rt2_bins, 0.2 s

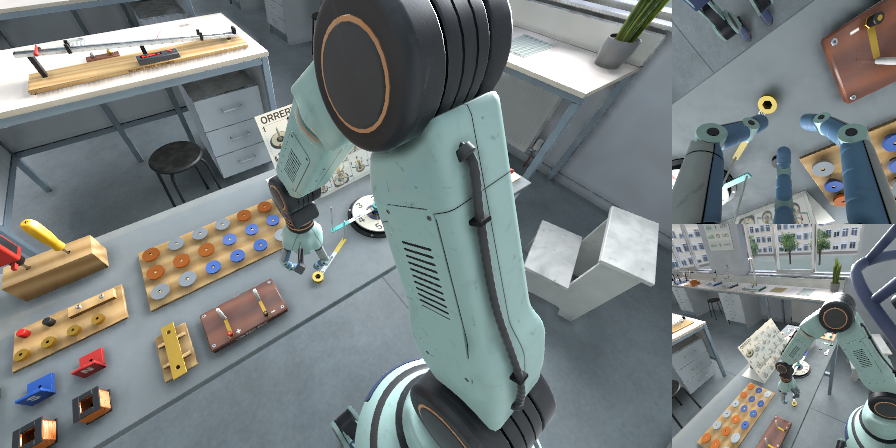R 393 22 924, 1 -1 -100, 88 48 0, 43, tips 0 -29 146, 26 14 147, -26 15 147. Base. Camera 35 168 1540, 52 -35 -78, -55 -84 0

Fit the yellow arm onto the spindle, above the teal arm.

0 124 125 130 128 128 152 178 128 128 128 128 128 128 128 128 128 128 128 128
